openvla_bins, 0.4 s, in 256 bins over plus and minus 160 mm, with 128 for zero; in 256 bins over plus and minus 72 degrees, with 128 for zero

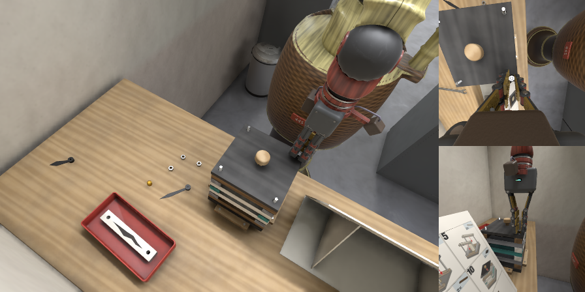R 197 10 610, -8 54 84, 57 -66 48, 11. Base. Camera 695, 8 -55 -83

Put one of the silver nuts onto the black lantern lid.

128 128 128 120 175 201 12 128 128 128
